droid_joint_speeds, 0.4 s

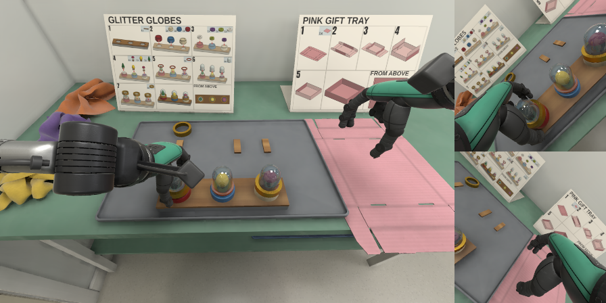R joints 144 87 -117 134 -101 69 -141, 452 -260 165, 0 0 -100, 98 19 0, 69, tips 15 5 124, 24 89 125, 6 89 126, -10 40 66, -22 40 59. L joints 122 59 -113 144 54 -70 82, 405 108 70, -1 0 -100, -98 19 1, 70, tips 15 -4 124, 24 -89 125, 6 -89 125, -10 -40 66, -22 -40 59. Torso joints 174. Base. Head 0 35. Camera 180 0 416, 68 0 -74, 0 -100 0

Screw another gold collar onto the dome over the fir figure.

[-0.01, 0.00, -0.01, 0.00, -0.01, -0.01, 0.00, 0.28, 0.000, 0.000, 0.000, 0.000, 0.000, 0.000, 0.000, 0.000, 0.000, 0.000, 0.000, 0.000, 0.000, 0.000, 0.000, -0.16, -0.90, 0.21, -0.47, 0.66, -1.24, 2.07, 0.27, 0.000, 0.000, 0.000, 0.000, 0.000, 0.000, 0.000, 0.000, 0.000, 0.000, 0.000, 0.000, 0.000, 0.000, 0.000, 0.003, 0.000, 0.000, 0.000, 0.00, 0.00]
